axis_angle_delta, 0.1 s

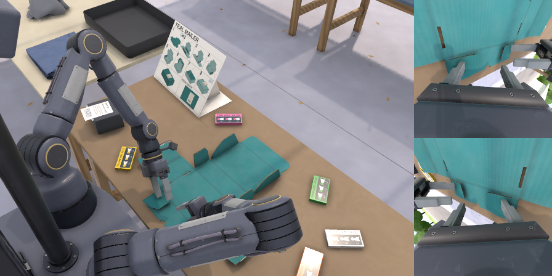R 335 -63 46, -19 63 -76, 0 -77 -64, 77. L 334 64 47, -19 -63 -76, 1 -77 64, 78. Base. Camera -48 -623 1098, 45 54 -71, 77 -64 0

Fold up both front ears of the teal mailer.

right position: 0.0 0.0 0.0; rotation: -0.99 0.05 0.13 2.3; gripper: 7.8
left position: -0.1 0.1 0.1; rotation: 1.00 0.01 -0.05 2.0; gripper: 7.8
base: 0.0 0.0 0.0
